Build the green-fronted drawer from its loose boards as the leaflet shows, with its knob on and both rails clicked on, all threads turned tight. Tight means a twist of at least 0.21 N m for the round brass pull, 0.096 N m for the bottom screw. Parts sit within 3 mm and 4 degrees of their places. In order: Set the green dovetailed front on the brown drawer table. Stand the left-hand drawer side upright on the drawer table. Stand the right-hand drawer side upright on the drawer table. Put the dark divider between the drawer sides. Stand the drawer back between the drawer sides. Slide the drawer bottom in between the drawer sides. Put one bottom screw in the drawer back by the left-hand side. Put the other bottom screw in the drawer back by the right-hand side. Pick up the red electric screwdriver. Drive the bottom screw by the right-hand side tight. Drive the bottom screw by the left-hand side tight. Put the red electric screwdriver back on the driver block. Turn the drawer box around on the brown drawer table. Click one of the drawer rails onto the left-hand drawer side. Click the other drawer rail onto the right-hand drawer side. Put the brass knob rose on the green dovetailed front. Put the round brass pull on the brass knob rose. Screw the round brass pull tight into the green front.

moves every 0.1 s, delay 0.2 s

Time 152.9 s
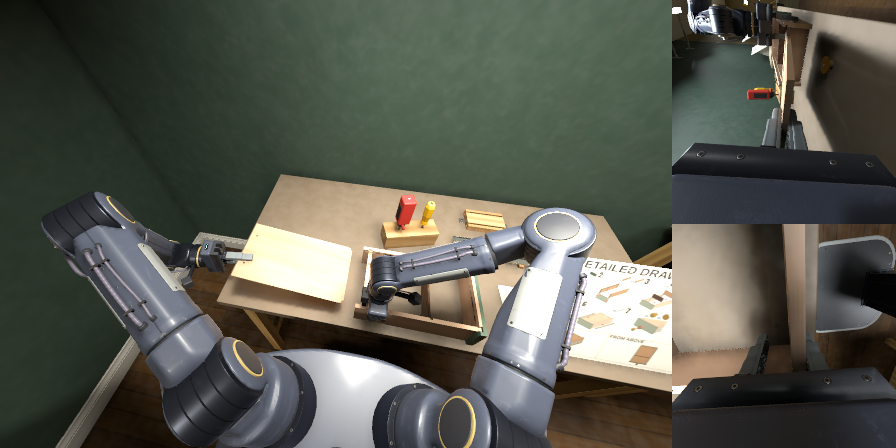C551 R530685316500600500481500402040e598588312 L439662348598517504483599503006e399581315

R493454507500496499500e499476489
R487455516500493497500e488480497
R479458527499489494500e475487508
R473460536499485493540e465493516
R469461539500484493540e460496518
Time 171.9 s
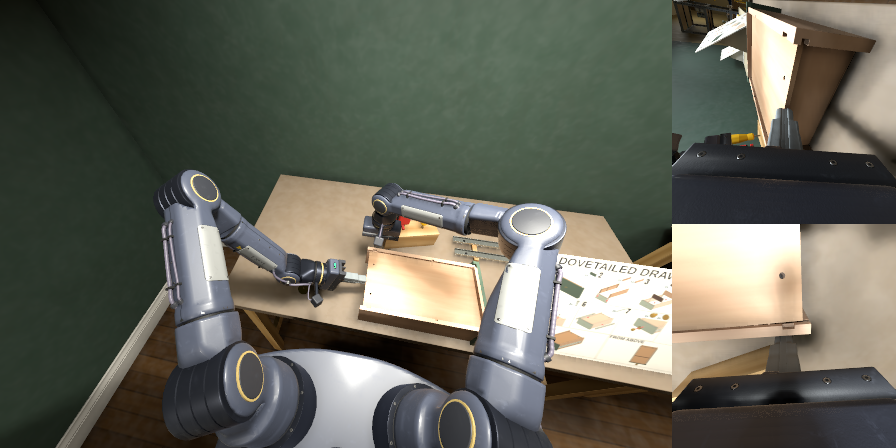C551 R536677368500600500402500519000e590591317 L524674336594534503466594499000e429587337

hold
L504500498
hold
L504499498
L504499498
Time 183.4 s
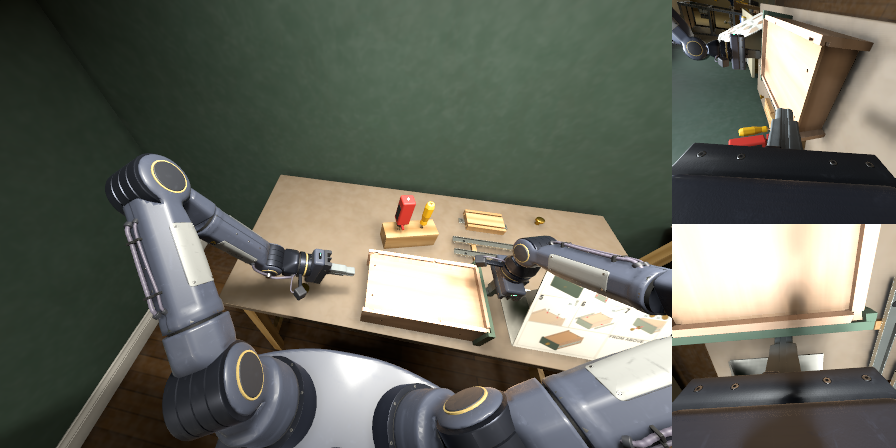C551 R615675327500600500518500598000e621567266 L514659336594534503466594499000e423570326

R494449463e466459460
R493451459e457459461
R492450459
R492449458
R493451460
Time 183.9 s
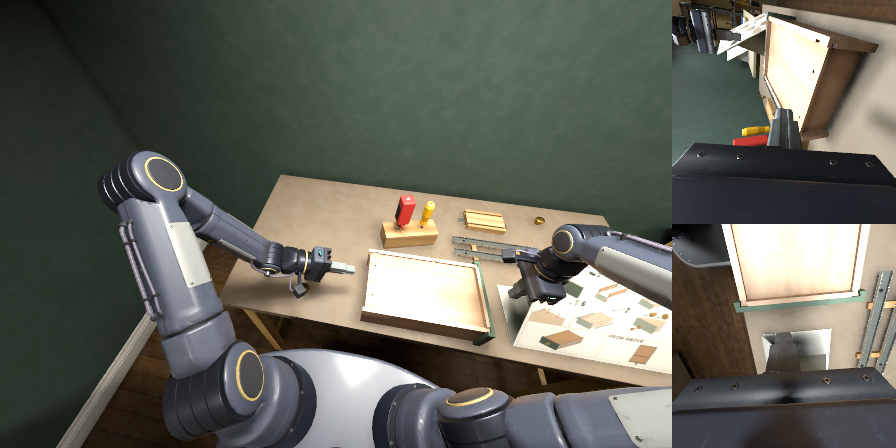C551 R613648312500600501518499598000e605546247 L514657336594534503466594499000e424568326

R494460467
R495469475
R498483486
R500494494
hold
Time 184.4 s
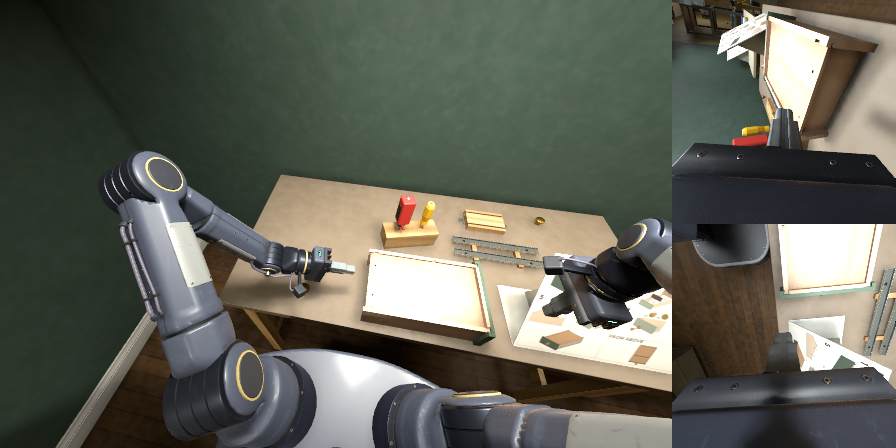C551 R610626294500600501518499598000e569530238 L514658336594534503466594499000e424569326

hold
hold
hold
R500500498
R501500498
hold
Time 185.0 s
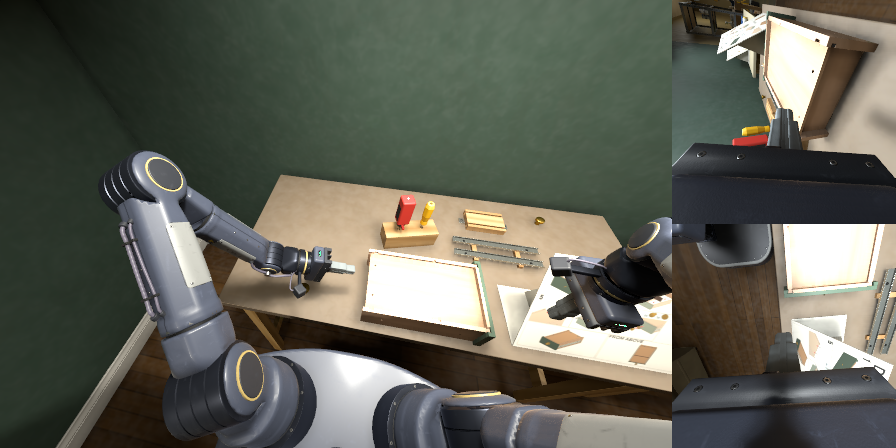C551 R610624293500600500518500598000e567530238 L514658336594534503466594499000e424569326

hold
hold
B500498501
B500490504
B499479508
B498468512
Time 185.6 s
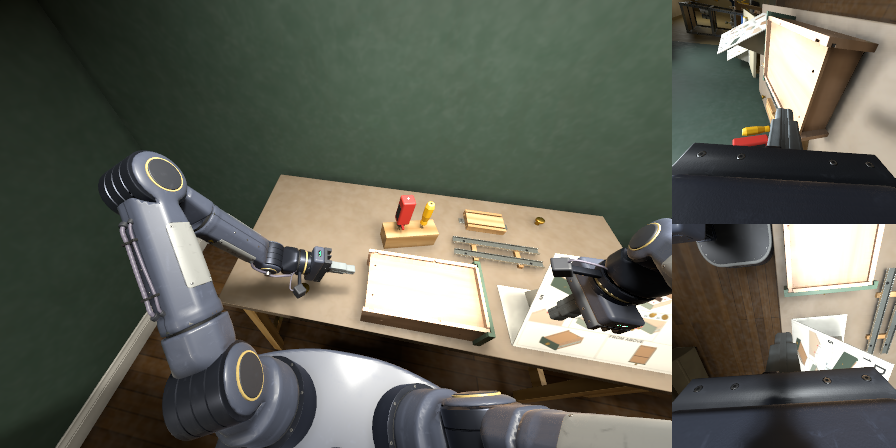C551 R610624293500600500518500598000e567530238 L515658336594534503466594499000e424569326

B498458516
B499450519
B499443522
B498438524
B498434525
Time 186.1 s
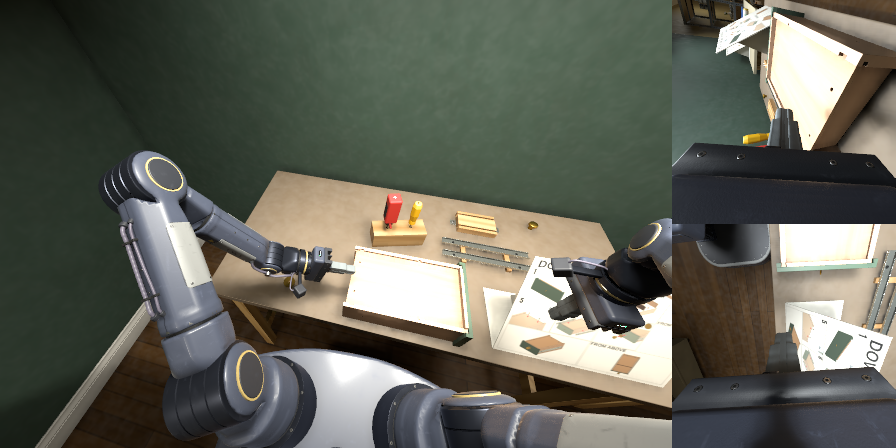C551 R610624293500600500518500598000e564530238 L515658336594534503466594499000e422569327

B498433526
B498433526
B498434525
B498436524
B498441523
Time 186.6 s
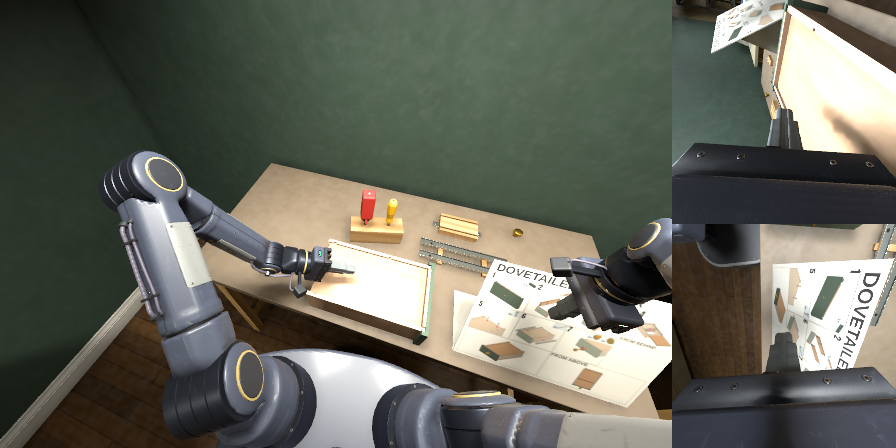C551 R610624293500600500518500598000e564530238 L514658336594534503466594499000e421569327

B499450520
B499459516
B499467512
B499477508
B499489504
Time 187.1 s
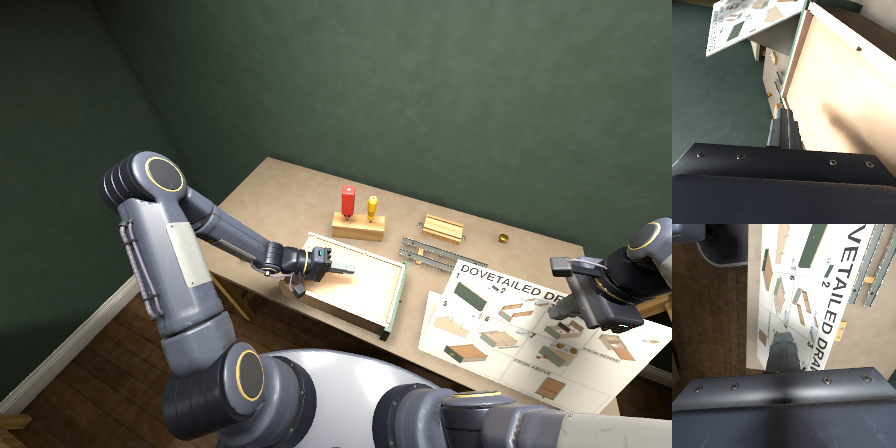C551 R610624293500600500518500598000e566530238 L514658336594534503466594499000e423569326

hold
hold
hold
hold
hold
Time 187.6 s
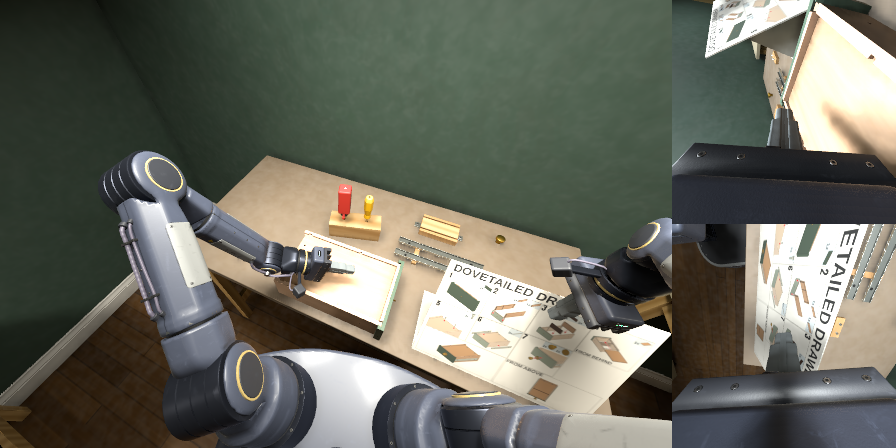C551 R610624293500600500518500598000e567530238 L514658336594534503466594499000e424569326

hold
hold
R508489507503496502522
R517479516507492504500
R528474527510488505500
R535478533511485505500
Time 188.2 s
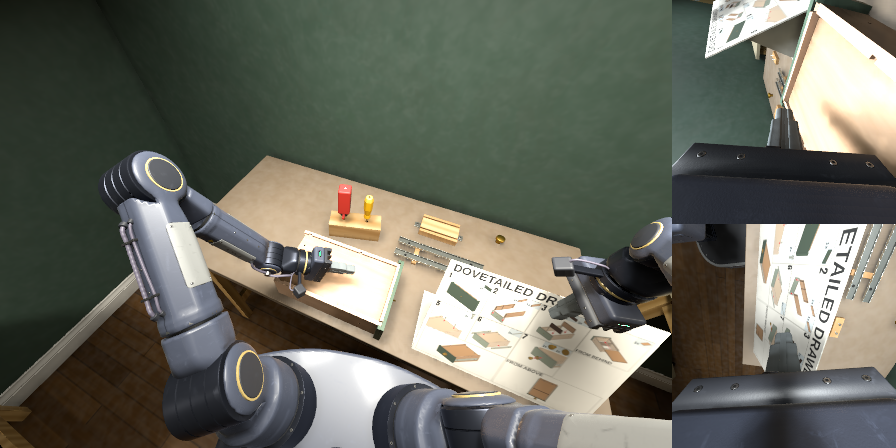C551 R611623294499600501516499599000e568530238 L514658336594534503466594499000e424569326

R538498536508482504500
R537520535505481502500
R533537532502481499500
R528545526500483497500
R523550522498485496500
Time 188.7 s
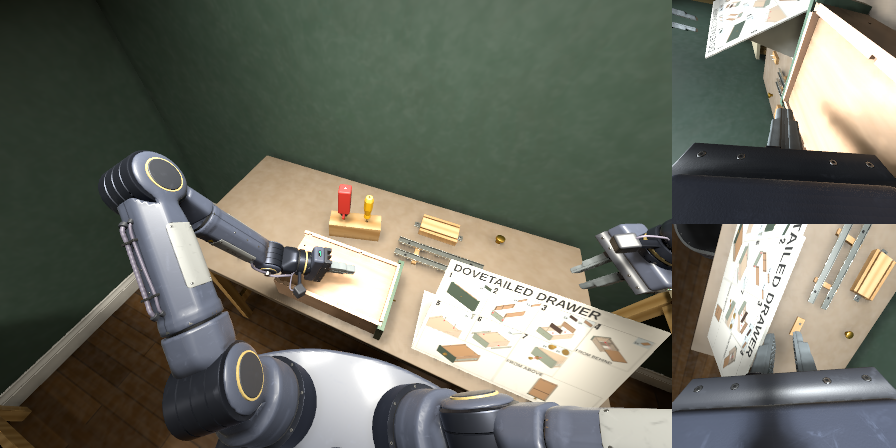C551 R629619311488598514488485598022e593538241 L514658336594534503466594499000e424569326

R521554520497485494500e541537524
R518557517496485493500
R516556515497486494500
R515558514497487494500
R514556513496488493500
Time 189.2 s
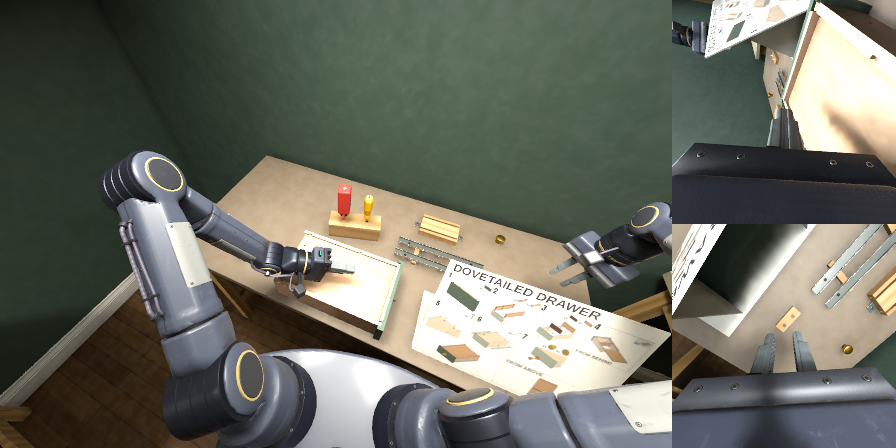C551 R643649324492600506457492590022e619561256 L514658336594534503466594499000e423568326

R510552510497490494500e516534523
R505543506499494497500
R502534501500497498500
R500523500
R499512499
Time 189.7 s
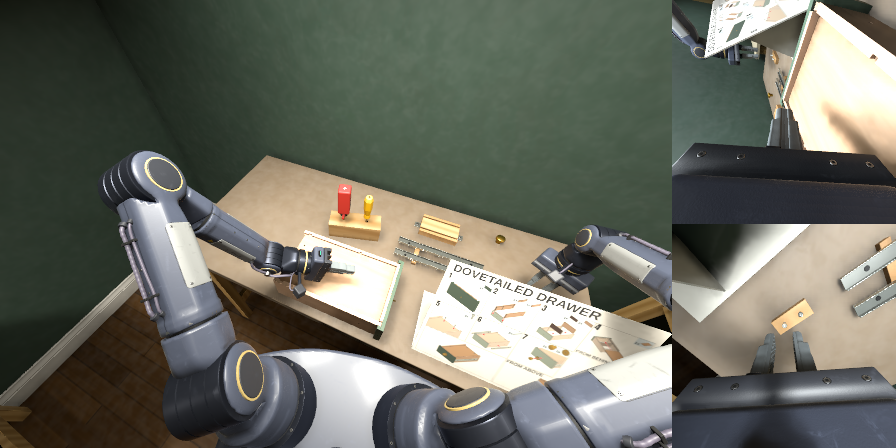C551 R648674329499600500442499582022e626574265 L514658336594534503466594499000e423568325

hold
hold
hold
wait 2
R499498500
hold
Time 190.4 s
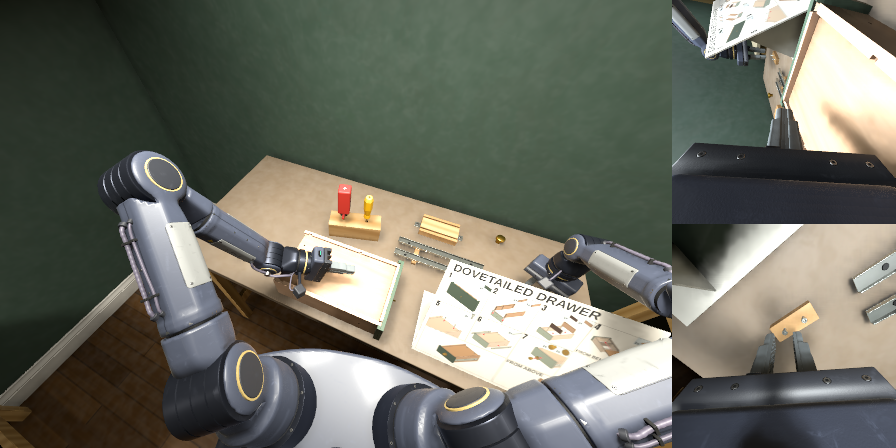C551 R649680329500600500442500581022e627578267 L514657336594534503466594499000e423568326

hold
R499499500
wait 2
R500507499
R501514500
R501515500
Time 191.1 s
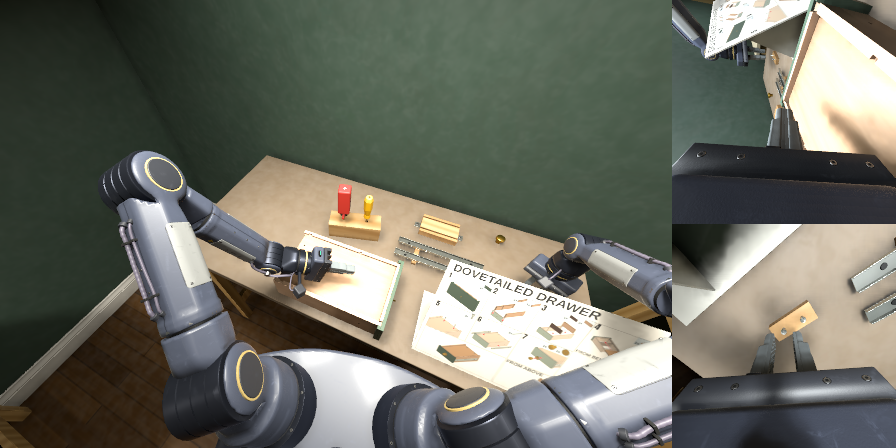C551 R649680330500600500442500581022e627578268 L514657336594534503466594499000e423568326

R501512500
R500511500
R499509500500500500478
R499506499
hold
